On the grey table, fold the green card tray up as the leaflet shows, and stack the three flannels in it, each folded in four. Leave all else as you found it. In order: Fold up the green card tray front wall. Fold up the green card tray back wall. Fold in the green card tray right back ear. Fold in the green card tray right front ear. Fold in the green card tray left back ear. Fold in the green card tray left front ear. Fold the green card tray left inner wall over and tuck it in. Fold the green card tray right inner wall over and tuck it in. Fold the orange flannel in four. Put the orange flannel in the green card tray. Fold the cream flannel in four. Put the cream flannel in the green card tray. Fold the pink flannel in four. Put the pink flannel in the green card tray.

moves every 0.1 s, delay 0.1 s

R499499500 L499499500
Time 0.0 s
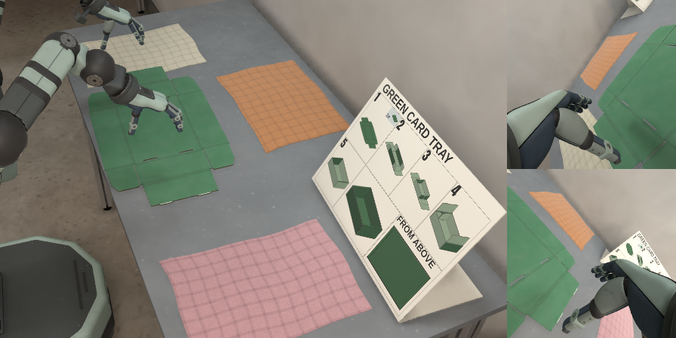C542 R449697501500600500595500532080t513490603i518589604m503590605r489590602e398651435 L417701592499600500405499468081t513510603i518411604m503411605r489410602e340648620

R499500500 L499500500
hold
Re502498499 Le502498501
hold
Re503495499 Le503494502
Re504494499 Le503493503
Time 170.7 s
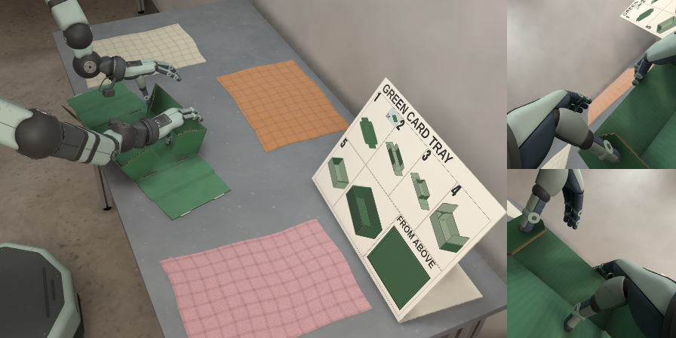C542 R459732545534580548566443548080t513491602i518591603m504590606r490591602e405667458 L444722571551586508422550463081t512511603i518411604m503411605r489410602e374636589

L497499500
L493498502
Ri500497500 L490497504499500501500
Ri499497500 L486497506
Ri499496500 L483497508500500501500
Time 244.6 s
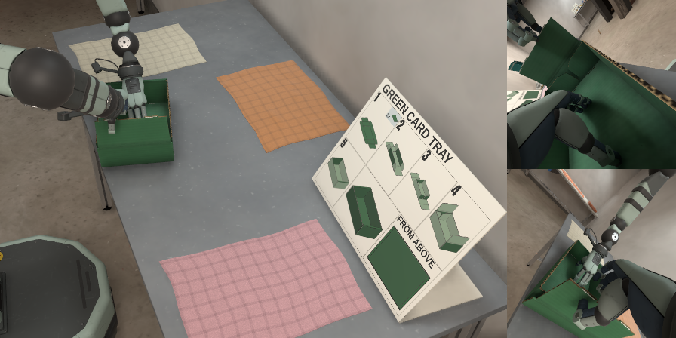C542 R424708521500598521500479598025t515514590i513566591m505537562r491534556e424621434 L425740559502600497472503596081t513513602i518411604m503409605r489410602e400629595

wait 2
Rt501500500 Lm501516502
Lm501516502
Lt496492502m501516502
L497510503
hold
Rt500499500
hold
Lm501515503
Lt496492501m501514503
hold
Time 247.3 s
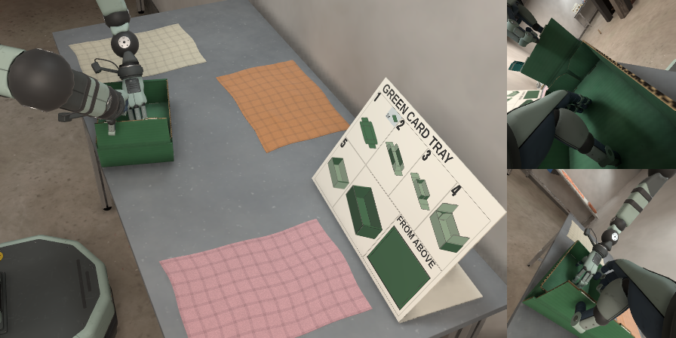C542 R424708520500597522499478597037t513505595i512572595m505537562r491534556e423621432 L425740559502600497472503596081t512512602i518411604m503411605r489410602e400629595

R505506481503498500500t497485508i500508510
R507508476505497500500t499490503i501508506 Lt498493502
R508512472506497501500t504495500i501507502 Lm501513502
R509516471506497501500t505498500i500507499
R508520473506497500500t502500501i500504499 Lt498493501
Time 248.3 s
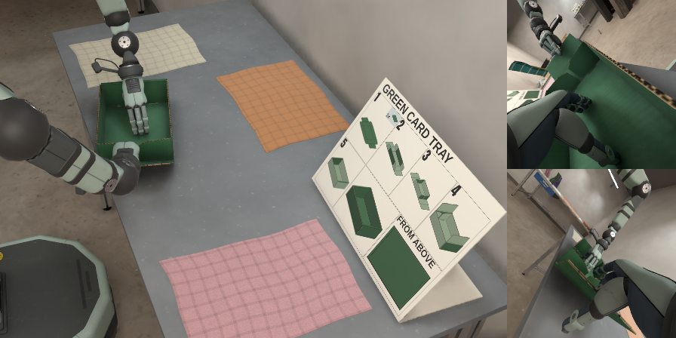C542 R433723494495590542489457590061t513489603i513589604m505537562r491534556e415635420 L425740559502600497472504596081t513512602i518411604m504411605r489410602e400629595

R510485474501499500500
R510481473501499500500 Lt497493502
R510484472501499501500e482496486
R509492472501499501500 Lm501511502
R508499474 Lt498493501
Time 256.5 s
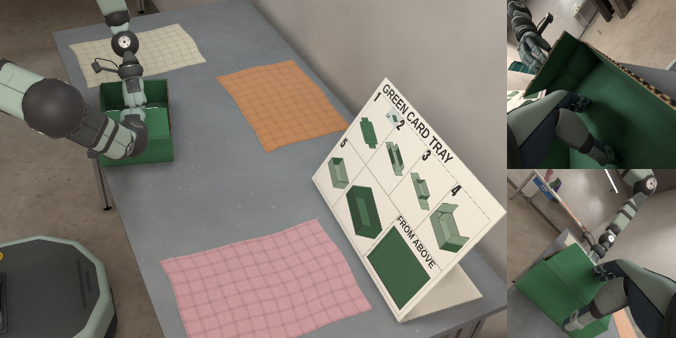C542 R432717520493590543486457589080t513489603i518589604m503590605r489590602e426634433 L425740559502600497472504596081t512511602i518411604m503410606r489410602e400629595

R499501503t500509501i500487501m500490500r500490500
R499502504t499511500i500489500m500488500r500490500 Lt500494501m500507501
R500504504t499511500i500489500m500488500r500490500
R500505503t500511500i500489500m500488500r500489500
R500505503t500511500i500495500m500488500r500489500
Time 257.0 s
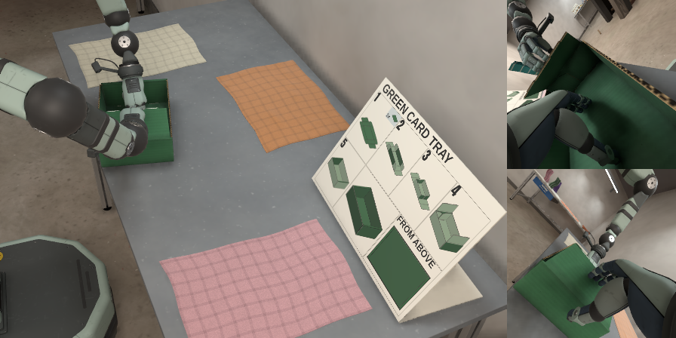C542 R432718521493590543486457589057t512504604i518570605m503577605r489575602e427635435 L425740559502600497472503596081t513511602i518411604m503410605r489410602e400629595

R499505503t500505500i500496500m500489500r500495500
R500505502t500504500m500495500r500495500
R500504502t500503500m500495500
R500505502t500504500i500497500m500499500
R500505502t501511499i500492499m500497500
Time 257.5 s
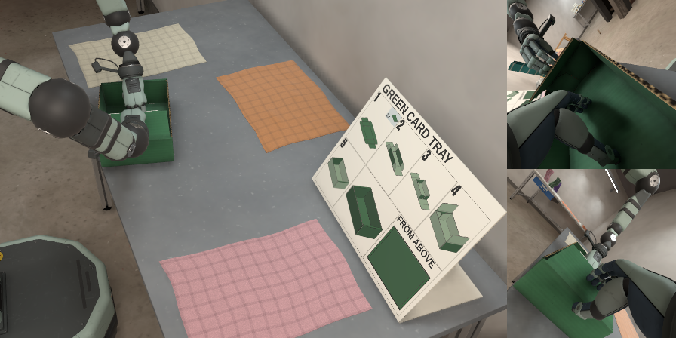C542 R432719522493590543486457589042t513512605i518566605m503567605r489566602e427636436 L425740559502600497472503596081t513511602i518411604m503410605r489410602e400629595

R500505501t501519496i499487498m500494499
R499505501t501519495i499487498m500493499
R499504501t499492501i500503501m500500501
R500503502t500488502 Lm500508501
R500503503t500486502i501508501m500503501
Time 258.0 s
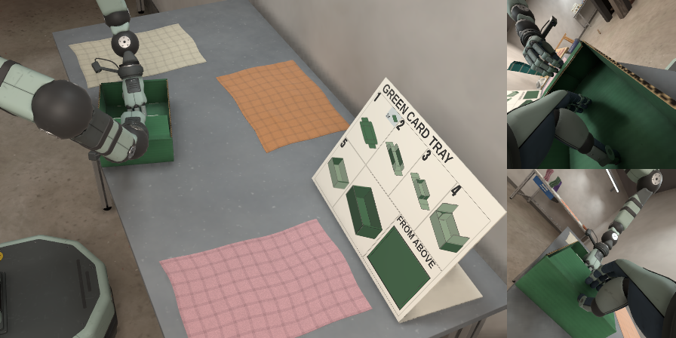C542 R432721522493590542486457589026t513522603i517559605m503562605r489565602e428637437 L425740559502600497472503596081t513511602i518411604m503410605r489410602e400629595

R499503504t500494500
Rt500499500i500501500m500502501
R499503502t500502500i500499500m500503501
R500504502498500499500 Lm499508502
R500505502496500499500m500503501
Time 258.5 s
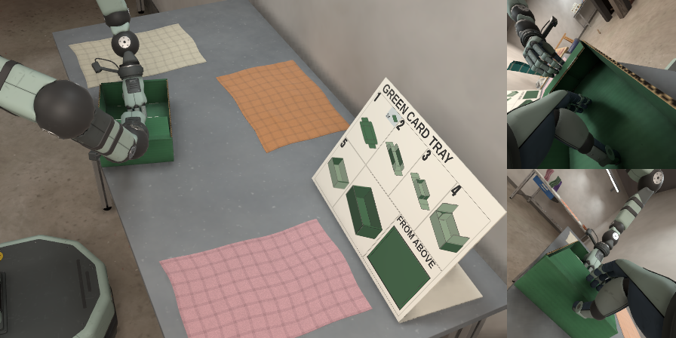C542 R432722523494590542486457589038t513514604i518565606m503563605r489565602e428637438 L425740559502600498472503596081t513512602i518411604m503410605r489410602e400629595

R499506503494500499500m500503501
R499507503492500499500
R499507503491500499500
R500507503491500499500i500499500 Lm500508503
R500508503490500499500
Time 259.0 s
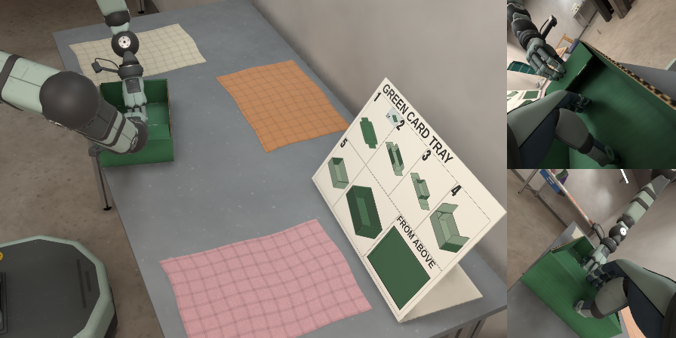C542 R432724523496595531486469594038t513514605i518565606m503566605r489565602e431634442 L425740559502600497472503596081t512511602i518411604m503410605r489410602e400629595

R500508503490500499500m500499500e505495512
R499509503490500499500m500498500
R500509502490500498500i500499499
R500509502490500498500m500498500
R500508501491500499500m500498500
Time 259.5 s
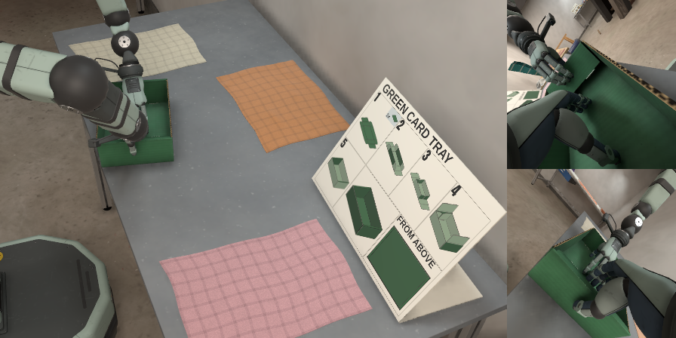C542 R432728524498599516485484598038t513514605i518564605m503566605r489565602e433632448 L425740559502600497472504596081t513511602i518411604m503410606r489410602e400629595

R500507501493500499500m500498500 Lm500508501
R500506501495500499500m500498500
R500506501496500499500i499500501
R500505500497500500500m500498500
hold
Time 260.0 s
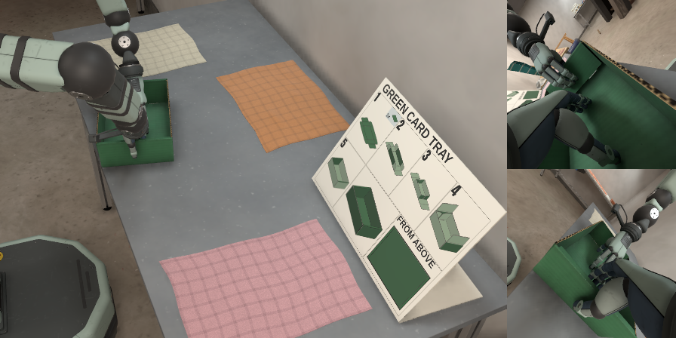C542 R431731524500600505485495599037t513514605i517565605m503564605r489565602e435630455 L425740559502600497472503596081t513511602i518411604m503410605r489410602e400629595

Ri500499500
hold
Lm500509502
hold
Ri501499500
R500501499t500504500m500499500r500496500
R500501498t500505500r500495500
R501501497t500505500r500495500
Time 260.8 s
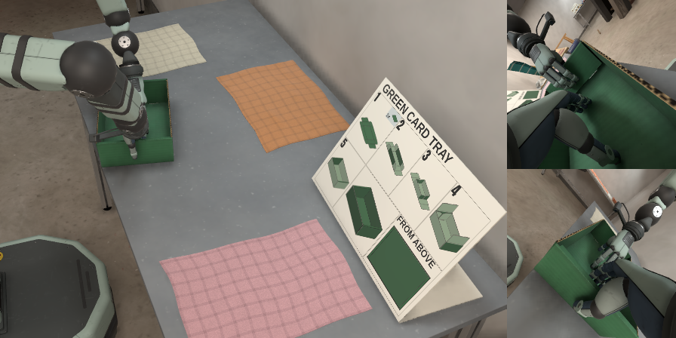C542 R432731524500600504485496599036t513516605i518564606m503564605r489563602e435630454 L425740559502600497472503596081t513511602i518411604m503410605r489410602e400629595

R501501496t500500499r500499500
R501501496t500506499i499495499m500497499r500498499
R501500496t500506499
R501500496r500498500
Ri500495500m500497500r500499500
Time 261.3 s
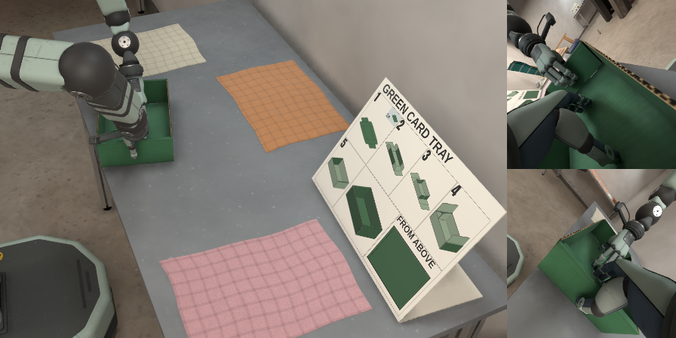C542 R432732522499600504485496599028t513522604i517563605m503563605r489562602e434630453 L425740559502600497472503596081t513511602i518411604m503410605r489410602e400629595

R500500498t500502500m500497500
Rt500503500m500496500
R500500500t500504499i500494499m500495499
Rt500506499i500493499m500495499r500499500
Rt501507498i500492498r500499500
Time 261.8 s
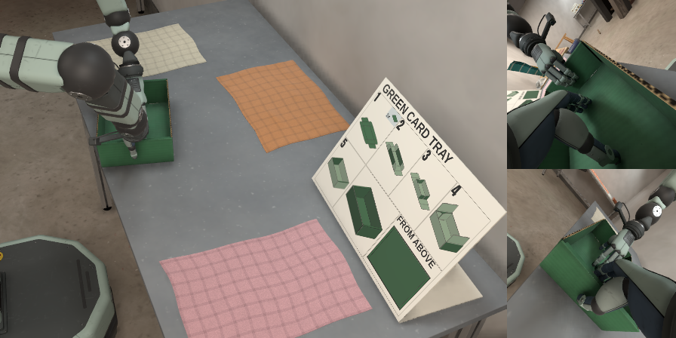C542 R432732522500600504485496599023t513525604i517561605m503561605r489561602e434630453 L425740559502600497472503596081t513511602i518411604m503410605r489410602e400629595

Rt501508498m500495499r500498500 Lm500510502
Rt501509498i500493499
Rt501510497i500492499m500495499r500498500
Rt501511496i500491498r500498500
Rt501513496i500490498m501494499
R500499499t501514495m501494498r500498499
Rt501515495i499489497m500493498r500497499
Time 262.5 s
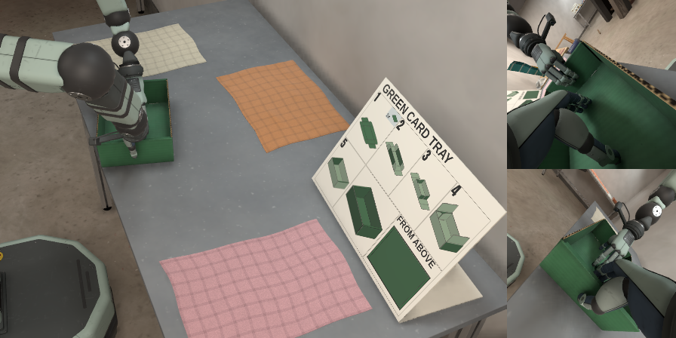C542 R432732522499600504485496599019t513527603i518558605m503559605r489559602e434630453 L425740559502600497472503596081t513511602i518411604m503410605r489410602e400629595

R500499498t502516495i499488497
Rt502517494m500493498 Lm499510502
R500498498t502518493i500487496m501492497
Rt502519492i500485495m501491497
hold
R500498498t502520491i499484495m500490497
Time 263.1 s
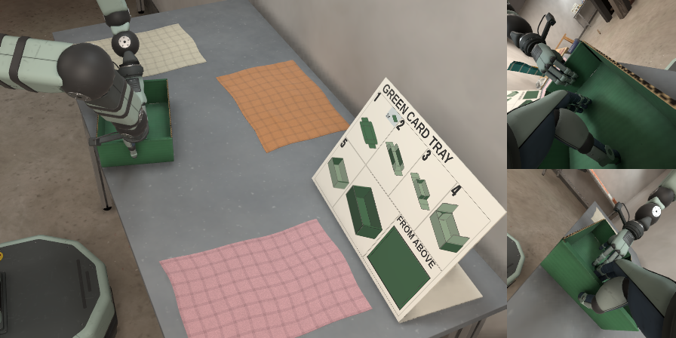C542 R432732521499600504485496599017t513528603i518558605m504559606r489558602e434630452 L425740559502600497472503596081t513511602i518411604m503410605r489410602e400628595

Rt502521491r501497499
Rt502522490i499483494m500489496
hold
Rt503524489i500482494
hold
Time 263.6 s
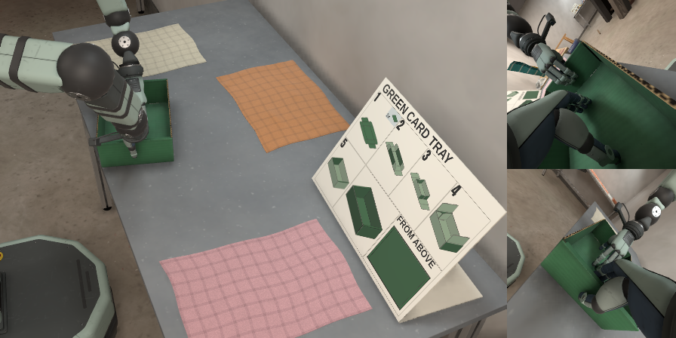C542 R432732521499600504485496599016t513529603i517558605m503558606r490558602e434630452 L425740559502600497472503596081t513511602i518411604m503410605r489410602e400628595

Rt503525488i500481494m501488496
Rt503526487i499480493r500496499
Rt504527486i499479493m500487495
hold
Rt504529485i499478492 Lm500511502
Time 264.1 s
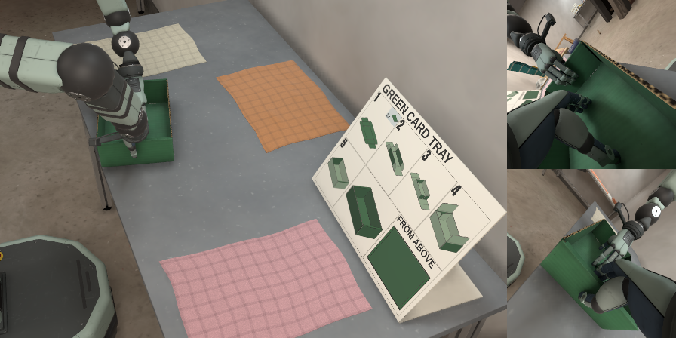C542 R432731521499600504485496599016t513529603i519558606m503558606r490558602e434630452 L425740559502600497472503596081t513511602i518411604m503410605r489410602e400628595

hold
Rt504530483i498477491m501486494r500495499
hold
R500498499t504531481i498476490m501486494
R500497500t505533481i499476491m501486495r500495499
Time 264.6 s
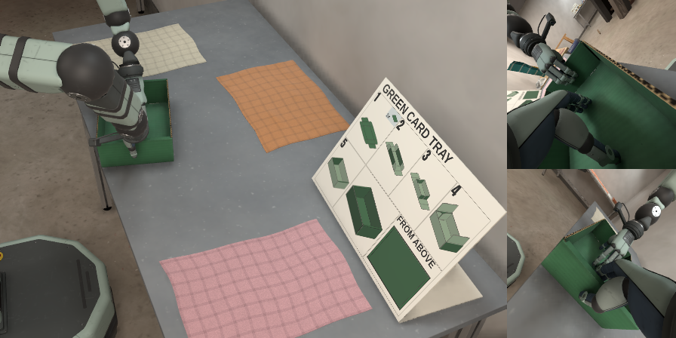C542 R432732521499600504485496599010t513532602i517554605m503555604r490555601e434630452 L425740559502600497472503596081t513511602i518411604m503410605r489410602e400628595

hold
R500495502t506531481i501481492m500490497r500496499
Rt506531480i503479491m500489496
hold
Rt505533479i498478490m500488495
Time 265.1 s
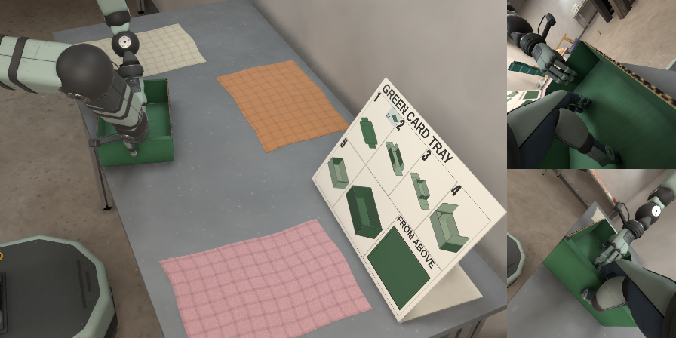C542 R432732520499600504485496599003t513534602i516550605m504551604r489552601e434630452 L425740559502600497472503596081t513512602i518411604m504411605r489410602e400629595

hold
hold
Lm499510502
hold
Rt505534477r501498500
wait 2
Rr500497499 Lm499509502
R499499502 Lt499494502
R499503502
R499506501 Lm500509502
